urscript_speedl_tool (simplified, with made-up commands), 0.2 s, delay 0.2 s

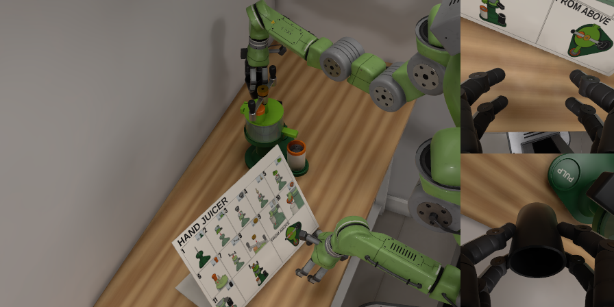R -27 1381 1566, -11 99 -7, 16 -5 -99, 43, tips 19 -30 146, 18 29 146, -18 28 146, -18 -28 146. L 102 1484 953, -36 87 32, 39 -17 90, 72, tips 19 44 146, 18 -44 147, -18 -44 147, -18 43 147. Base. Camera 1572, -6 74 67, 100 8 0

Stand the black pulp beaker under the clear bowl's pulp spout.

right: speedl(in_tool([0.177, 0.038, 0.136, -0.12, -0.10, -0.46]), a=5)
right: rq_move(198)
right: set_thumb([0.000, 0.000, 0.000])
right: set_index([0.000, 0.000, 0.000])
right: set_middle([0.000, 0.000, 0.000])
right: set_ring([0.000, 0.000, 0.000])
left: speedl(in_tool([0.000, 0.000, 0.000, 0.00, 0.00, 0.00]), a=5)
left: rq_move(110)
left: set_thumb([0.000, 0.000, 0.000])
left: set_index([0.000, 0.000, 0.000])
left: set_middle([0.000, 0.000, 0.000])
left: set_ring([0.000, 0.000, 0.000])
set_base([0.000, 0.000, 0.00])
